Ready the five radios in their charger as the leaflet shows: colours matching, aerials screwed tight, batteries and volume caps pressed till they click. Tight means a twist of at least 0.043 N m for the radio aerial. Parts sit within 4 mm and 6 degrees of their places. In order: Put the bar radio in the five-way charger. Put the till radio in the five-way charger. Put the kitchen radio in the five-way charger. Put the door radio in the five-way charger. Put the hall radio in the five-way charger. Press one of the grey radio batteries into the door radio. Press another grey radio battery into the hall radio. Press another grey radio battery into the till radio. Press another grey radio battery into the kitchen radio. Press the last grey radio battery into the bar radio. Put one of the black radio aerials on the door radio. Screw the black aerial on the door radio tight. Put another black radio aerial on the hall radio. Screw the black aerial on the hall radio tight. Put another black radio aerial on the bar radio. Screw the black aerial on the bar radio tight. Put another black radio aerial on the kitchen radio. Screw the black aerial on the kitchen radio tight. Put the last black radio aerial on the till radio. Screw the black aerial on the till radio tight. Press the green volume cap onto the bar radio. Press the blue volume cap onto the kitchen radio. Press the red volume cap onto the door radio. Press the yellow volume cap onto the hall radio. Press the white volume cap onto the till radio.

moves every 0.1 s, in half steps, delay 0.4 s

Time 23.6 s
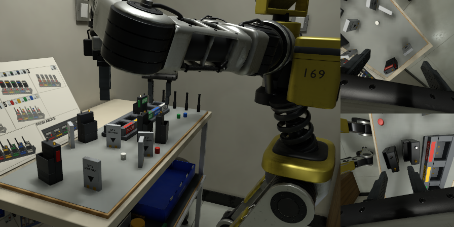C517 R494559481500600500401500517044e537498539 L464537415500600500518500402110e490502351

R498526499
R498550499500498500500
R500556500
R500546500
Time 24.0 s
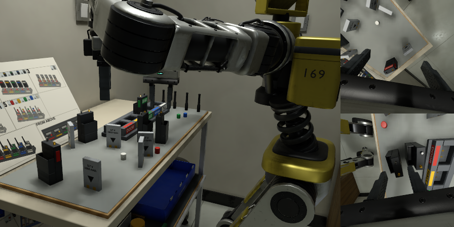C517 R495562480500600500401500516044e536499538 L464537415500600500518500402110e490502351

R500526500
R500508500
hold
R500500500500500500460
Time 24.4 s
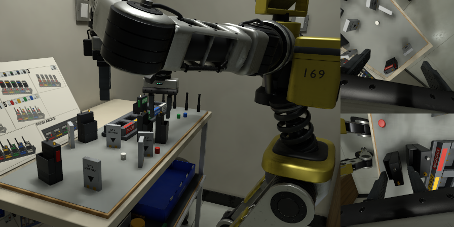C517 R495571479500600500401500515044e535504538 L464537415500600500518500402110e490502351

R500500500500500500460
R500500500500500500464
hold
hold
hold
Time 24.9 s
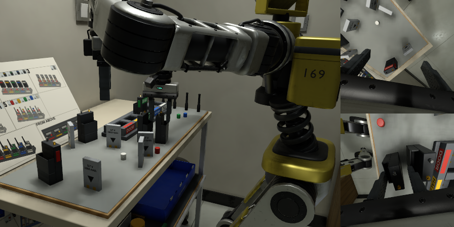C517 R495573479500600500401500515036e535505538 L464537415500600500518500402110e490502351

R503482510500510500500
R508466524500526500500e514476520
R513468545500550500500e525472535
R518478566500574500500
R519482586498594499500 L500500500
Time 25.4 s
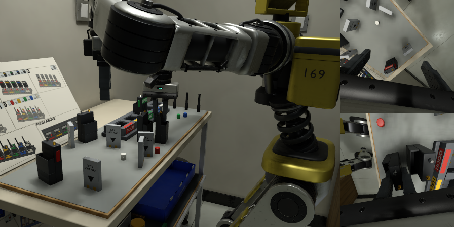C517 R495573480500600500401500516019e535505538 L464537415500600500518500402110e490502351

R518482596498606499500
R515482599501610498500
R510482600503612499500
R504482599503612499500e552486538
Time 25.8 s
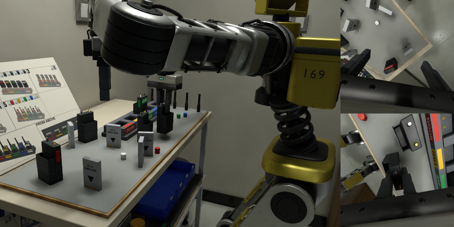C517 R498567491499600500417499556019e541501545 L464537415500600500518500402110e490502351

R498482599500612500500e551486534
R494482598500612500500e545488527
R489484598502612501500e535490519
R484484596502612501500e527494514
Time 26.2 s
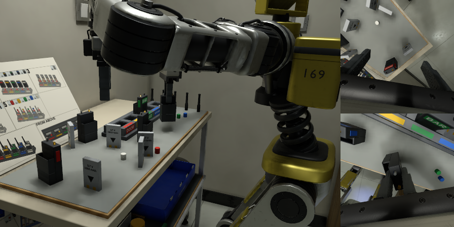C517 R501563512500600500486500599019e554498558 L464537415500600500518500402110e490502351

R479486597500612500500e516496508
R473486597500612500500e504496501
R469488595503610499500e493498495
R469490584503598499500e484496490
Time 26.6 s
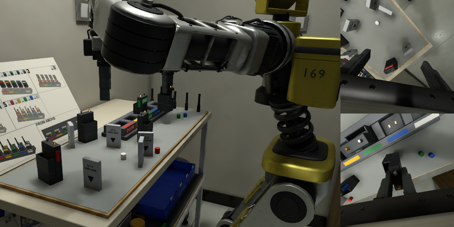C517 R499559536500600500572500570019e565496564 L464537415500600500518500402110e490502351

R472494571500584500500
R477506551502562501500
R486520533502538501500
R493516514502518501500
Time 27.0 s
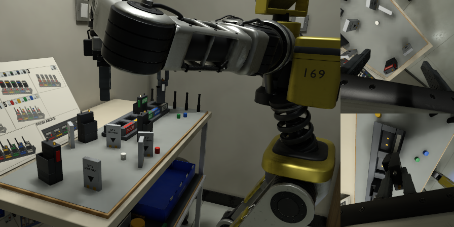C517 R494557554501600500600499505019e565495564 L464537415500600500518500402110e490502351

hold
hold
R500500500
hold
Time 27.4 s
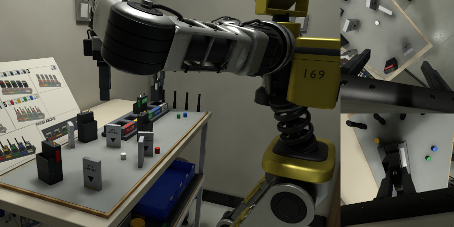C517 R490559564501600500594499465019e561496562 L464537415500600500518500402110e490502351

R500502500
R498506499
R498510499
R498510499
R500510500
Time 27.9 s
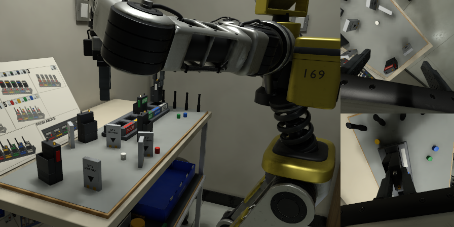C517 R489559564501600501594499465019e561497562 L464537415500600500518500402110e490502351

R500510500
R500512500
R501512498
R501512498
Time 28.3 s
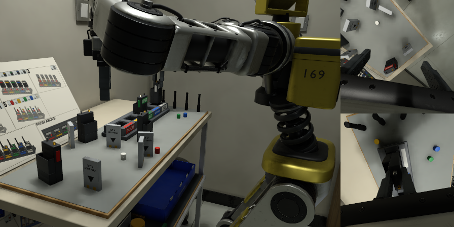C517 R489561564501600501594499465019e560498562 L464537415500600500518500402110e490502351

R500510500
R499510502
R500510500
R500510500
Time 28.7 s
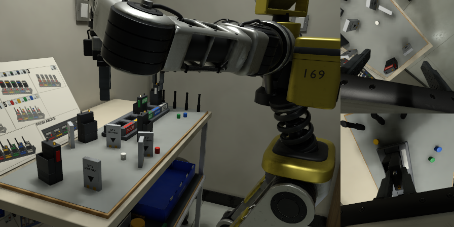C517 R489564564501600500594499465019e560499562 L464537415500600500518500402110e490502351

R500510500
R500512500
R500512500
R500510500
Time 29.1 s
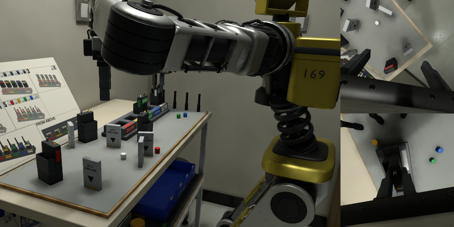C517 R489566564501600501594499465019e560500562 L464537415500600500518500402110e490502351

R500508500
hold
hold
R500500500
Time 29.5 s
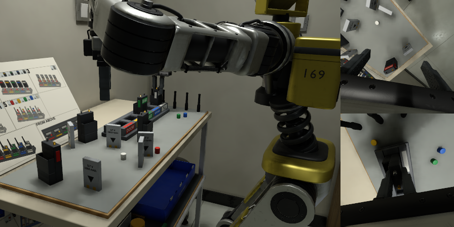C517 R489569564501600501594499465019e560501562 L464537415500600500518500402110e490502351

hold
hold
hold
R500500500500500500517
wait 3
